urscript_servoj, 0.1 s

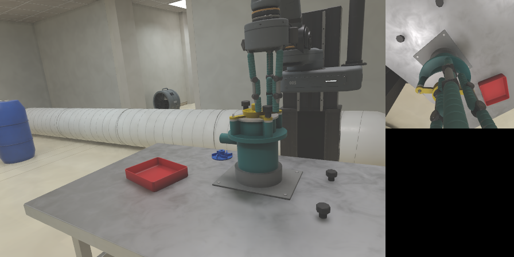R joints 5 -7 24 104 -16 61 -110, 569 0 992, 0 0 -100, 100 9 0, 33. Torso joints 776. Camera 1204 192 1104, -81 -54 -23, -54 84 -9
servoj([0.0826, -0.1186, 0.4159, 1.8150, -0.2877, 1.0713, -1.9112])
rq_move(189)
set_torso([0.776])

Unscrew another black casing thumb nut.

servoj([0.0140, -0.0234, 0.4164, 1.8151, -0.2893, 1.0733, -1.4228])
